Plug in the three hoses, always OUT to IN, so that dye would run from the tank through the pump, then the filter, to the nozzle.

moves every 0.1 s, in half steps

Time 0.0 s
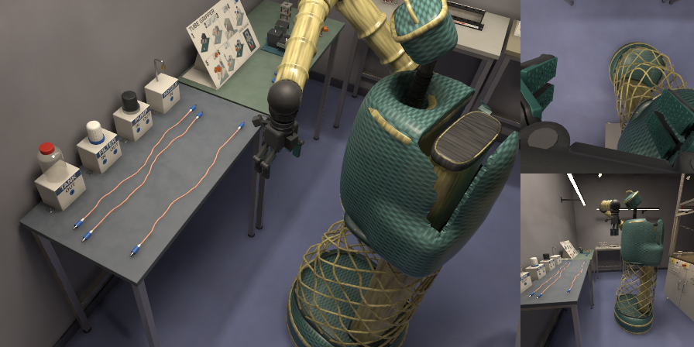C547 R525731479501600500571500570112e563649590

hold
Re490512505
Re477532514
Re469544516
Re469548516
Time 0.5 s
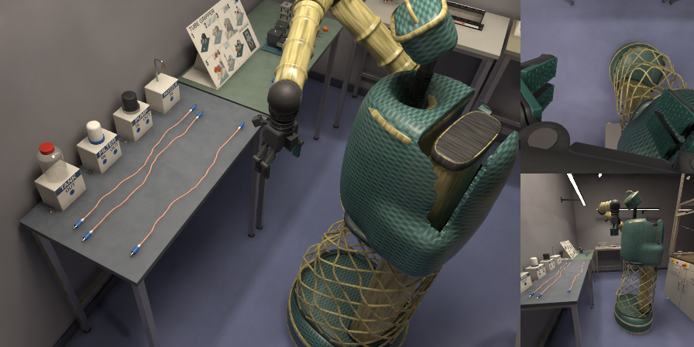C547 R525731479501600500571500570112e559654593

Re469550514
Re473546512
hold
hold
hold
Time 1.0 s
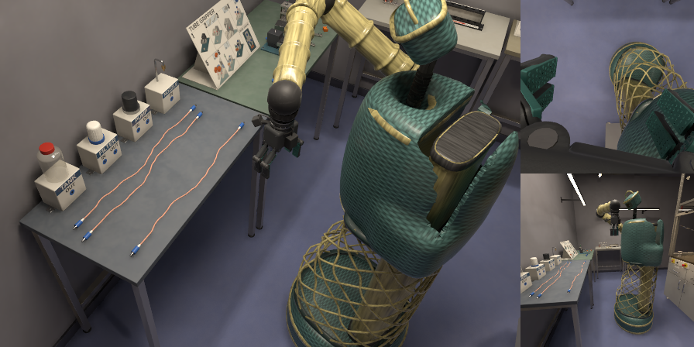C547 R525731479501600500571500570112e554663595

hold
B500500504
B500500510
B500500519
B500500527
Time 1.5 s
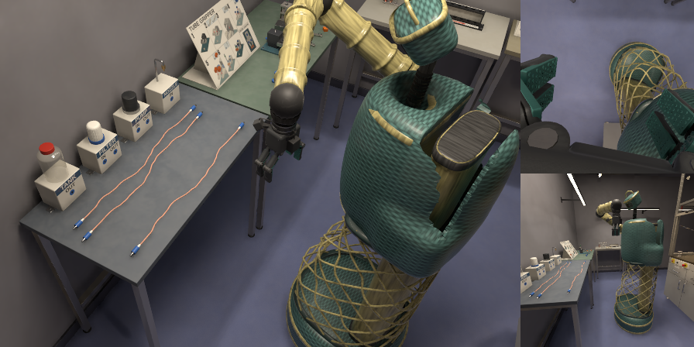C547 R526731475501600500568500573112e551663593

R500500498 B500500534
B500500541
B500500549
B500500556
R502500498 B500500562
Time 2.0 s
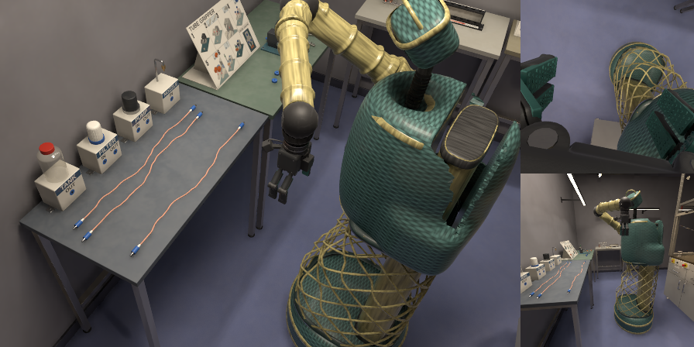C547 R533731456501600500554500584112e538663578

B500500566
B500500571
B500500574
B500500577
R500500498 B500500579
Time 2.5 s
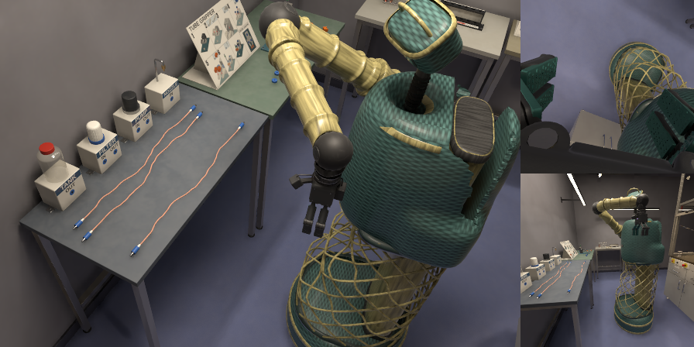C547 R551731431500600500528500596112e523663550

B500500582
B500500582
B500500581
B500500580
B500500579
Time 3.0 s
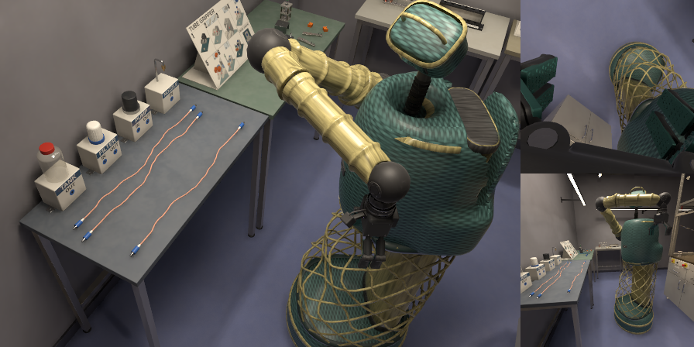C547 R579731410500600500497500600112e515663514

B500500576
B500500572
B500500569
B500500563
B500500558
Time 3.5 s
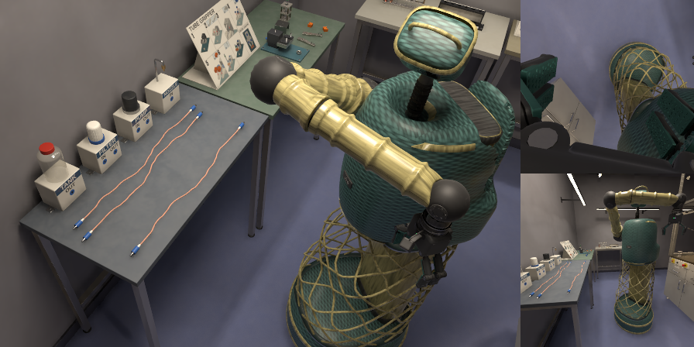C547 R606731400500600501471500596112e517663483

B500500551
B500500545
B500500539
R498500500 B500500531
B500500523
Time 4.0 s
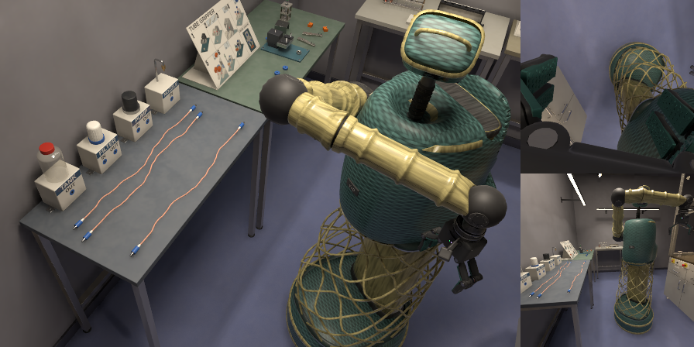C547 R622731397500600501457500590112e522663465

B500500515
R498498502 B500500507
hold
hold
hold
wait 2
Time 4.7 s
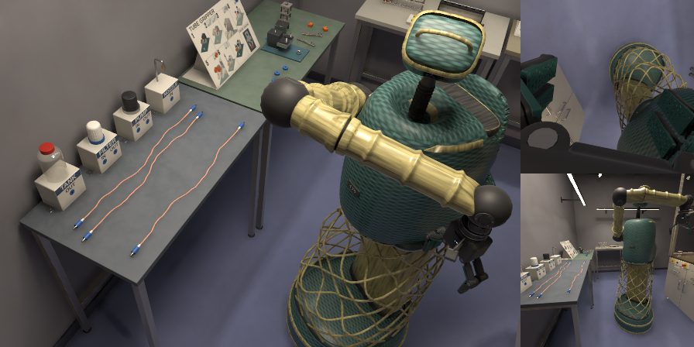C547 R624731397500600500455500589112e523663462

R496500498
R490502495500502500500
R479506489498504502500
R471508484498506502500e491494513
R461508481498508502500e487492515
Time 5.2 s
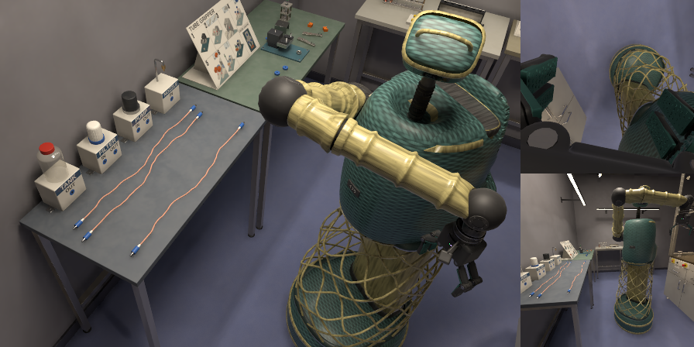C547 R620732395499600500458500591112e522663463

R450510478496510504500e483494517
R440514472496512504500e482494521
R430516469496512504500e478494526
R419514468494514504500e474492528
R407516469494516506500e472490532
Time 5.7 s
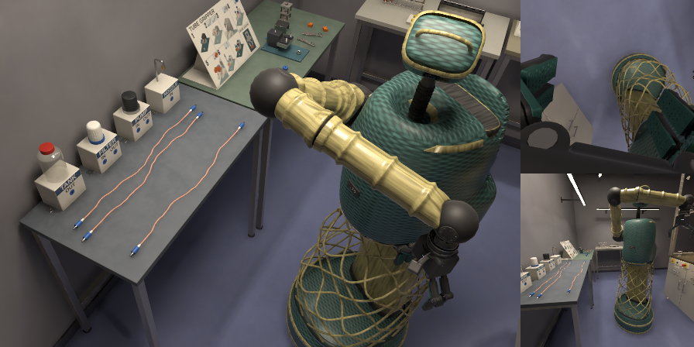C547 R602736388496600497468502595112e516661469

R394518470494518506500e471490536
R382520471495520508500e469492540
R370520473495520508500e467490544
R358522478493522509500e465490549
R347520485493524511500e466490553
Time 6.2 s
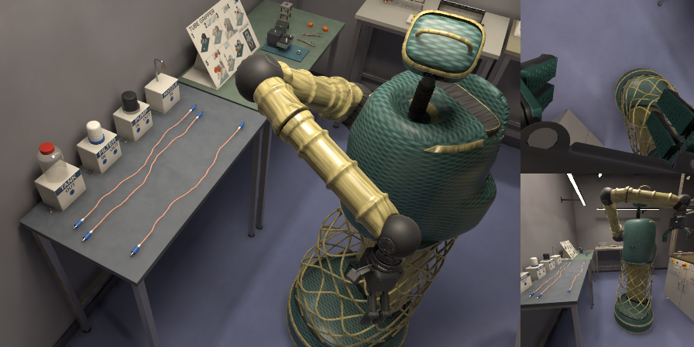C547 R568742381488599493487505599112e507659481

R333522494495524510500e464490557
R324522503495524512500e464490561
R313522516493526513500e463492565
R304524528493526513500e463494569
R299524543495526512500e465494571
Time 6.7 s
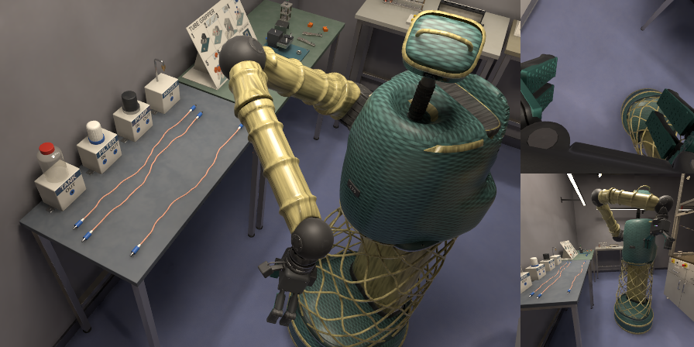C547 R518748384477597493510510599112e496658498

R292526557497528514500e465496573
R283530576497528516500e465498577
R274536593497526518500e468500581
R275542605499518520500e473502574
R289546598502506526500e482502555
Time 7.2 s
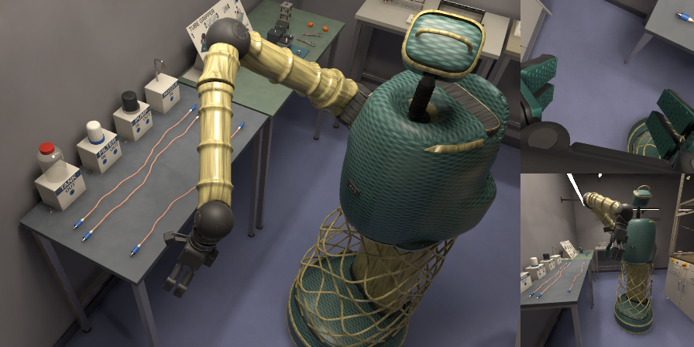C547 R458758408463593498531515594112e487659520

R306548584504492532500e492500533
R324550565511476537500e501498508
R345546543517458543500e507496483
R365542524525442544500e513494465
R387534512531434540500e519494455
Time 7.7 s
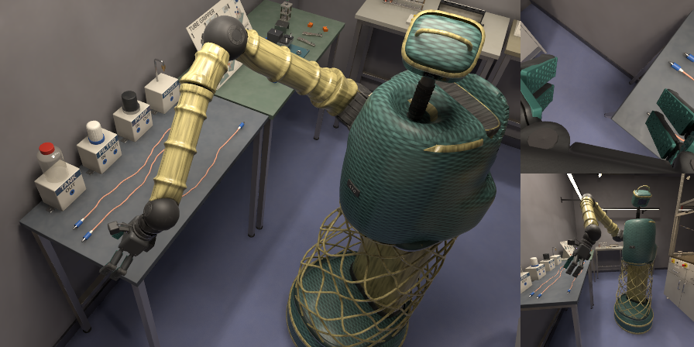C547 R412772425436576493497507600112e486659521

R404526509535432538500e519494453
R420520508535432534500e517496459
R432516505530436526500e514500467
R446512500523444516500e508504475
R460508499517452507500e501504488
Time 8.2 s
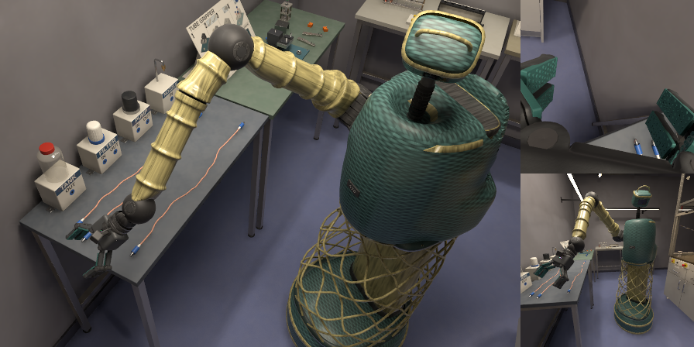C547 R390778428429564470443473578112e490659511

R470506500508460497500e496506498
R478508506503466492500e492508507
R485510511503472486500
R487510519505476482500
R492510527505480480500e487508515
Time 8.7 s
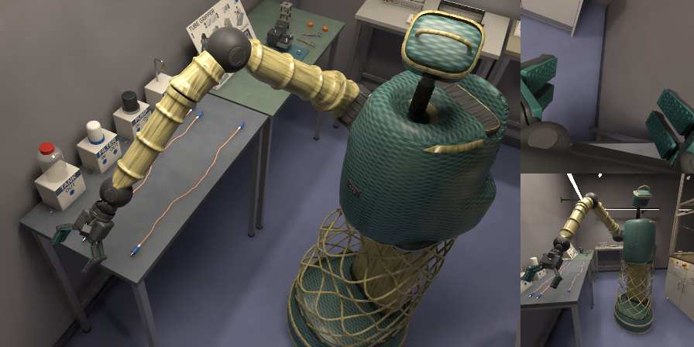C547 R383780430447572454420476555112e488661511

R496510534506484477500e485508519
R495512544510488477500e487508517
R496514552514490477500e489510513
R498512558517492479500e491508513
R499512564518496479500e493508511
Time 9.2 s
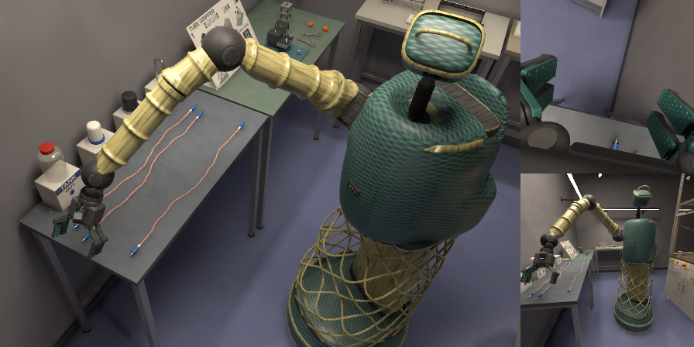C547 R383784442467584456411489545112e485663516

R499510566520498478500e493508509
R497508566521498480500e492508507
R497506566521500482500e492508507
R499504564521502484500e494508504
R499502562521504486500e496506502
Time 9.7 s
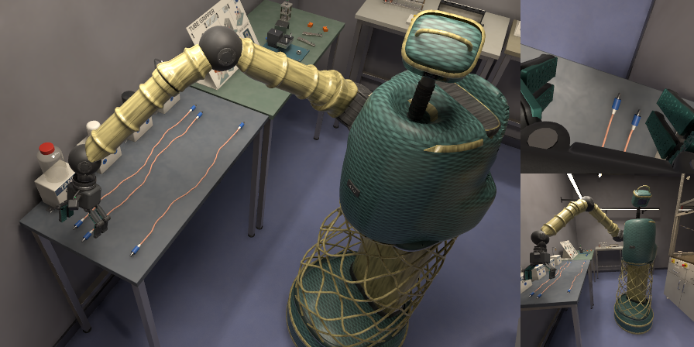C547 R382786462486595474409498542112e483666519

R498500558519504489500e496506502
R498498552519504491500e496506502
R498496550517504491500e496506502
R499496544515504491500e496504502
R499496538514504493500e496504502
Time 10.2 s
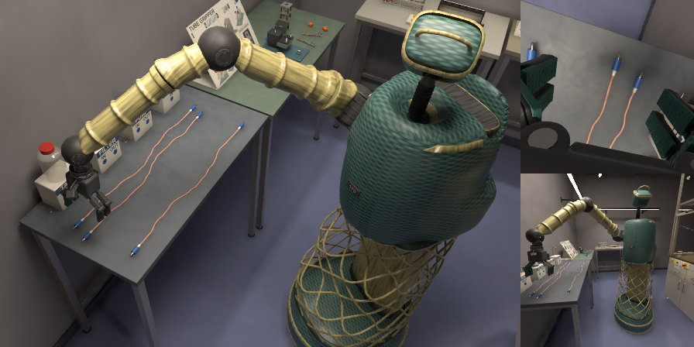C547 R382786477495599490411500546112e482667521

R500496528510504495500e498502500
R502496522508502497500e498502500
R501496516506502498500
R501498508504500498500
R500500502
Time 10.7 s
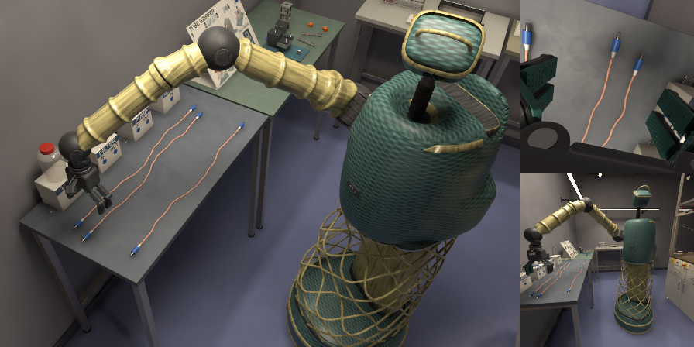C547 R382785483498600496412500547112e481667522

hold
hold
hold
hold
R488510505500500500483
R477522514500500500460
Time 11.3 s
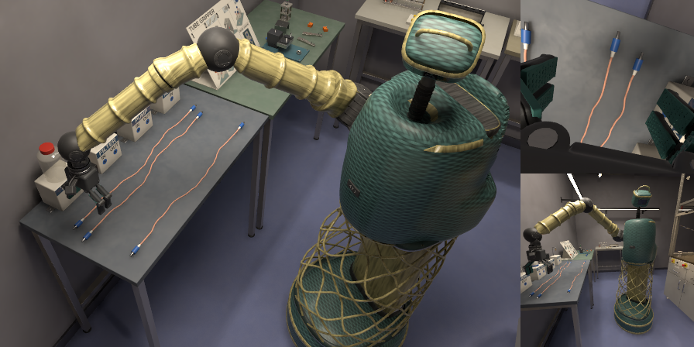C547 R381786483498600497412500547110e480669522

R462538523500500500460
R450548528500498502460
R450554528500498502470
R458552523500498500481
R475544512
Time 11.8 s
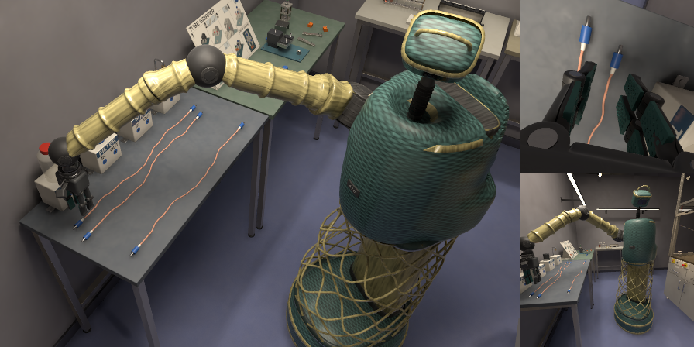C547 R369799491499600497411501546038e472685524

R492532505500500502500
R500514502
hold
hold
hold
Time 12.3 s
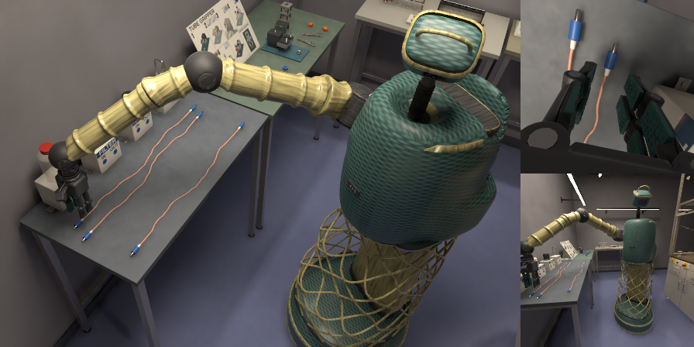C547 R368803491498600497411500546038e471688524

hold
R502498498
R502498496
R502498496
R502498498
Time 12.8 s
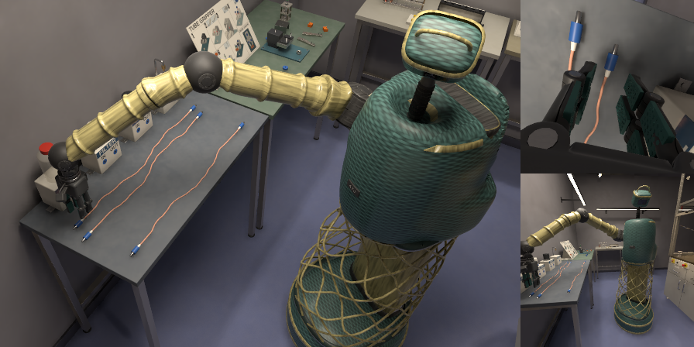C547 R368803491498600497411500546038e471688524

hold
hold
R502514498500500500497
R502532498500500500494
R500544498
R500546498
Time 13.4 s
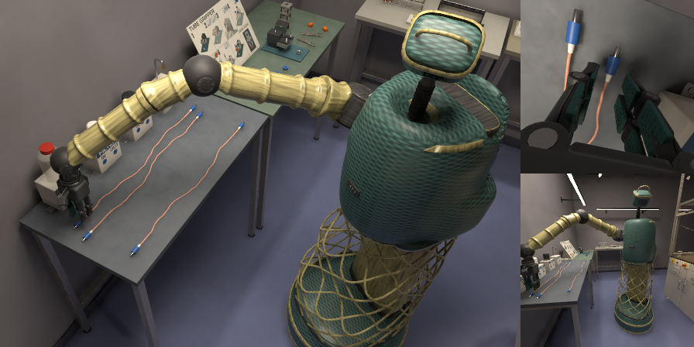C547 R368807491498600497411500546032e470692523

R502540498
R500526500
R500514502
R502504500500500500497
R502498498
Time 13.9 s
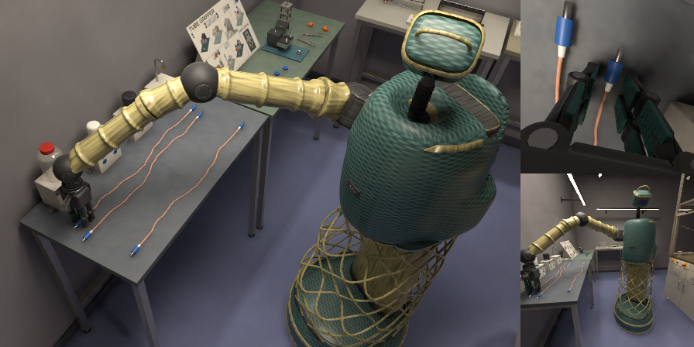C547 R368815491498600497411500546031e468696523

R500498498500500500469
hold
hold
R502498500
hold
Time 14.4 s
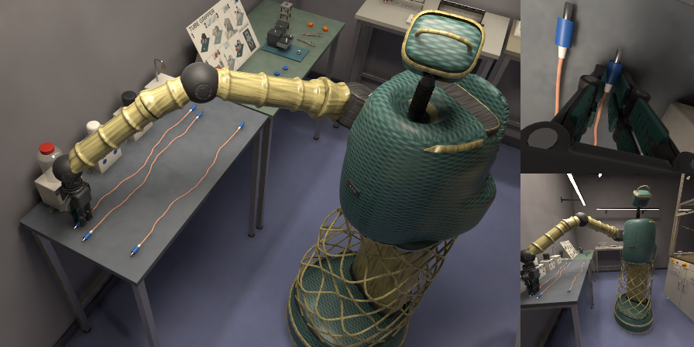C547 R368815490499600497411500546014e468696523

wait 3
R500500500
hold
hold
R500480502500506500500
R500462502500514500500
R504452504500522500500
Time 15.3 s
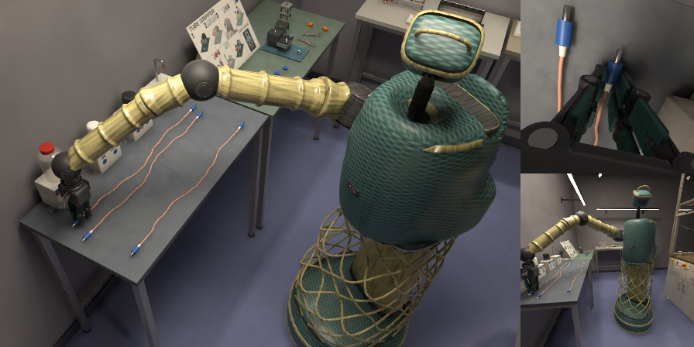C547 R368813491498600497413500549014e469693523

R506456506500528500500
R505460508500534500500
R505466510502538500500
R505466510502538500500
R507466512500536498500
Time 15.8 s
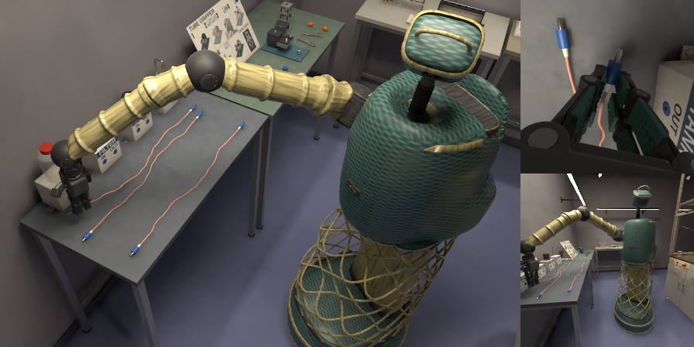C547 R369801493497600498434499575014e473684520

R507464514500538500500
R507466512500538500500
R509468513500538500500
R509468517500538500500
R511470519500536498500
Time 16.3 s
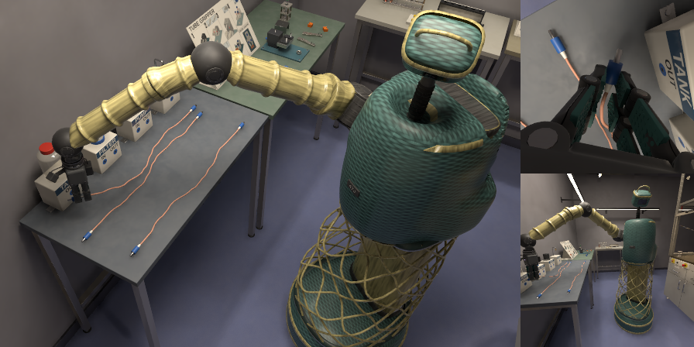C547 R371792497496600499465500594014e477676519

R512470521500536498500
R512474525502538500500
R514474531500538500500
R519476537500536500500
R524480548500538500500
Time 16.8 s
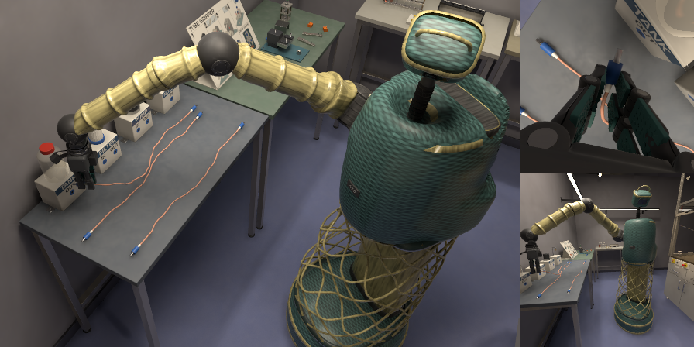C547 R375785504496600500497500600014e482668518

R531488564500538498500
R538496579500536498500
R543510589502536500500
R545526591502532500500
R540548583500524498500
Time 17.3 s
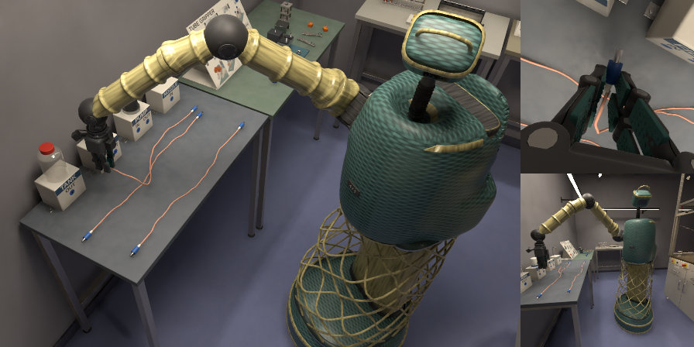C547 R386786527496600501535500594014e486659523

R531564574500518498500
R521574563502512500500
R510570551502508500500
R499552536500506500500
R489532521
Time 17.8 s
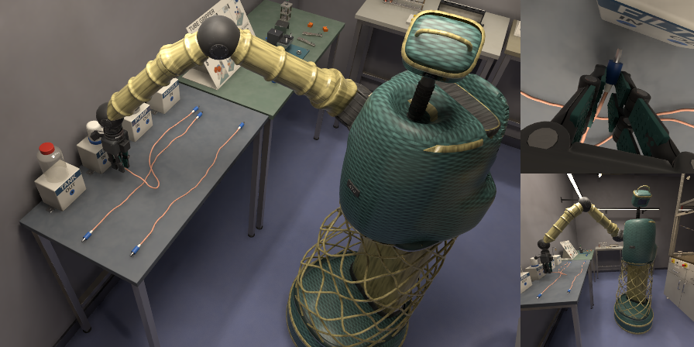C547 R391804543498600502545500589014e481665531

R493514509
hold
hold
hold
hold
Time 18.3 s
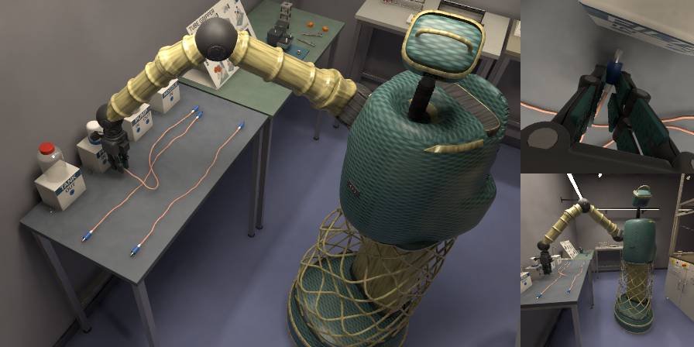C547 R390806544497600502545500589014e480666532

R500500496
hold
hold
hold
hold
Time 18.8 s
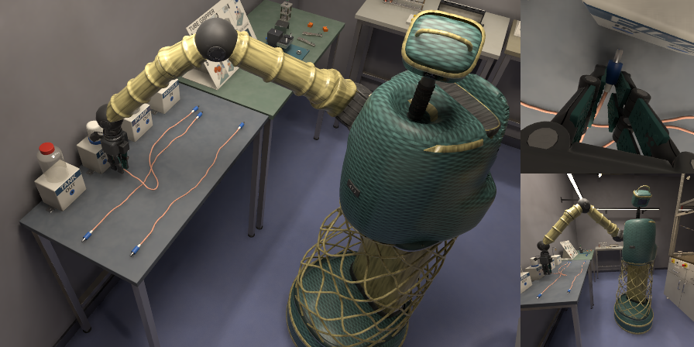C547 R390806543497600502545500589014e480667531

R496498498
R492498499
R490498499
R490498501500500502500
R490498503
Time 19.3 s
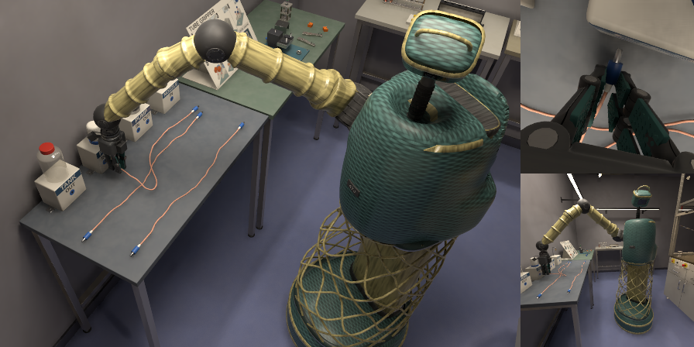C547 R388806543497600502545500589014e479668532

R492498503
R492498503
R492500505
R492500505
R492500505
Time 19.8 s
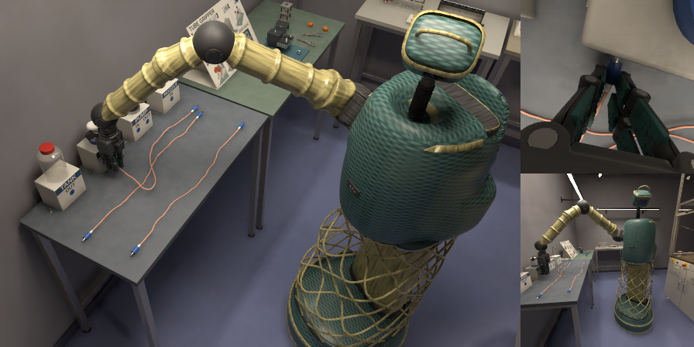C547 R385806545497600502545500589014e478669532

R490498503
R488498503
R486498507
R486498507
R484498507
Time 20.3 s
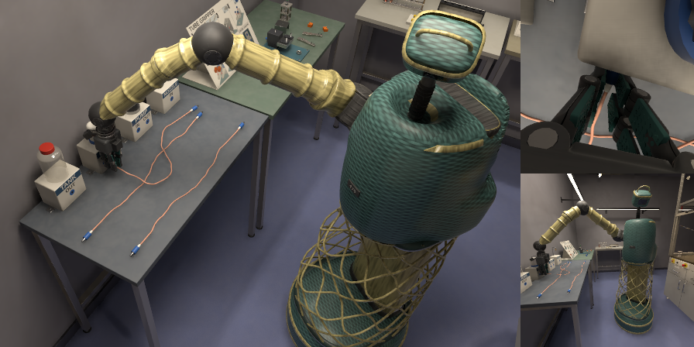C547 R384806546498600501545500589014e477671533

R482498507
hold
hold
R494498502
R498498502
